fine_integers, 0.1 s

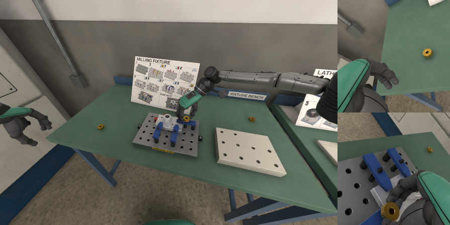R 523 -101 91, -1 -2 -100, -24 97 -1, 23, tips 15 26 124, 24 64 125, 6 65 125, -10 43 56, -22 41 51. L 377 421 171, 1 0 -100, -98 -18 0, 50, tips 15 -15 125, 23 -79 126, 6 -79 125, -10 -40 66, -21 -39 60. Base. Head -2 35. Camera 130 -3 472, 75 -2 -66, -3 -100 0
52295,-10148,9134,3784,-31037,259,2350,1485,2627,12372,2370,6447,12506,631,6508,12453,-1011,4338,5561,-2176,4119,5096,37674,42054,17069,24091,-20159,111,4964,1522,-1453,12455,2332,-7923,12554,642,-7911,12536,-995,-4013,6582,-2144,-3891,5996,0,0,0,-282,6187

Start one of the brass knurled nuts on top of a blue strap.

52286,-10246,8805,-3427,-31043,200,881,1828,5344,11411,2188,5209,12116,531,5310,12053,-1026,4369,5537,-2176,4219,5096,37751,42071,17059,24093,-20159,94,4957,1525,-1441,12455,2331,-7940,12555,635,-7991,12584,-999,-4024,6593,-2118,-3889,6000,3,3,0,-277,6187
